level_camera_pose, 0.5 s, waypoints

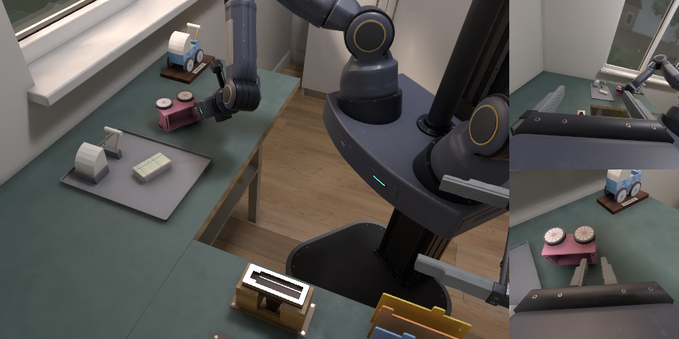R -122 661 937, -48 61 63, 80 0 60, 25. L 224 365 302, -87 7 48, 47 -15 87, 110. Camera 724, 2 69 73, 100 -3 0
R469665484452561563580500560025 L556591326413507548547485587110

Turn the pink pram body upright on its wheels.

R464672491455561565582500557025
